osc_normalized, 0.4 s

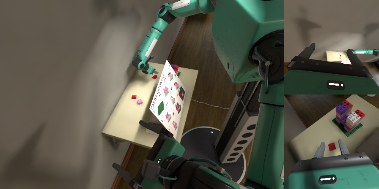R 396 -465 78, -55 -38 -74, -57 82 1, 47. L 537 420 635, 65 -68 -34, -61 -73 30, 110. Base. Camera 491 637 1065, 1 -66 -75, -99 7 -8

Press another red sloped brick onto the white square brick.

[0.033, 0.003, -0.110, -0.034, 0.034, 0.148, 0.15, 0.000, 0.003, -0.001, 0.000, 0.000, 0.000, -1.00, 0.000, 0.000, 0.000]
